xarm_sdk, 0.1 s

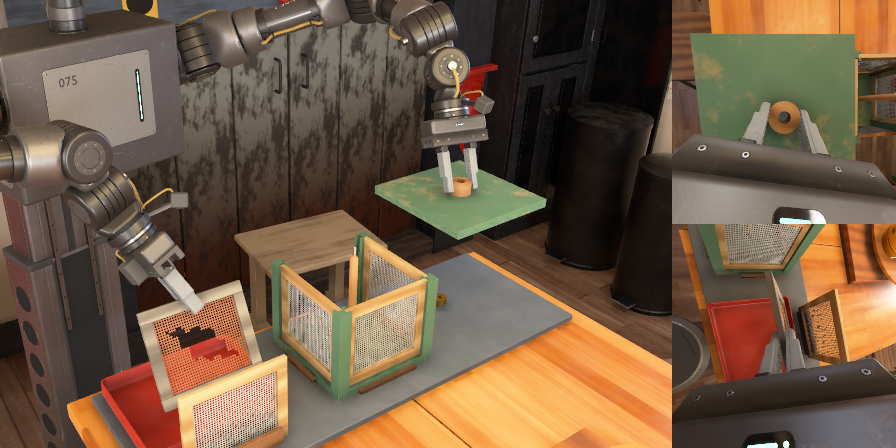R 533 -137 1095, 51 31 -80, 86 -20 47, 7. L 665 381 1162, 37 -20 -91, -47 -88 0, 38. Base. Camera 1292 -702 1714, -58 68 -46, 75 66 2
right.set_servo_cartesian([533.3, -137.3, 1095.3, 149.7, -21.9, 89.2])
right.set_gripper_position(55)
left.set_servo_cartesian([664.6, 381.1, 1162.2, -179.9, -25.0, -27.8])
left.set_gripper_position(297)
base.move(0.0, 0.0, 0.0)

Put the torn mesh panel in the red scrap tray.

right.set_servo_cartesian([533.2, -147.0, 1065.5, 145.1, -21.2, 90.9])
right.set_gripper_position(0)
left.set_servo_cartesian([664.2, 381.0, 1163.2, -179.9, -25.1, -27.8])
left.set_gripper_position(0)
base.move(-0.2, 0.0, 0.0)
